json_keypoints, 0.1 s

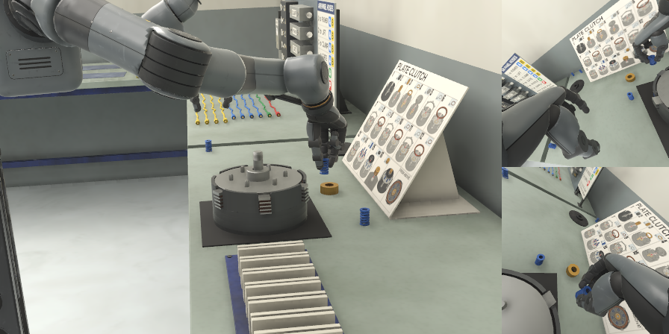R 600 -190 102, -5 -6 -100, 77 63 -8, 11, tips 17 34 123, 25 60 124, 6 62 124, -14 42 57. L 421 44 204, 0 0 -100, -97 -23 0, 35, tips 17 -11 124, 27 -81 125, 6 -44 75, -13 -40 67. Base. Camera 66 -1381 493, 29 91 -29, 95 -31 -4
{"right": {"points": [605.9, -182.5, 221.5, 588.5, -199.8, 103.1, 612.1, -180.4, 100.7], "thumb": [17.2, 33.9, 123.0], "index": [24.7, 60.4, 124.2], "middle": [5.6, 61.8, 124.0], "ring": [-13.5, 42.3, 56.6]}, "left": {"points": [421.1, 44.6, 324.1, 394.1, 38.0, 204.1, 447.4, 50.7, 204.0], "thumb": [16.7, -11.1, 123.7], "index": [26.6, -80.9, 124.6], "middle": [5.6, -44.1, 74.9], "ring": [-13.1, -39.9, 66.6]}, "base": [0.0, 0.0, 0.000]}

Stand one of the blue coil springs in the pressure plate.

{"right": {"points": [575.3, -191.2, 250.0, 558.4, -207.8, 131.9, 573.7, -195.0, 129.6], "thumb": [18.1, 48.8, 118.0], "index": [23.7, 53.5, 122.2], "middle": [5.6, 52.8, 121.0], "ring": [-13.4, 42.3, 56.5]}, "left": {"points": [421.2, 44.8, 324.2, 394.2, 38.2, 204.3, 447.6, 50.9, 204.1], "thumb": [16.5, -11.0, 123.7], "index": [26.6, -80.5, 124.7], "middle": [5.6, -44.1, 75.0], "ring": [-13.3, -40.5, 65.8]}}
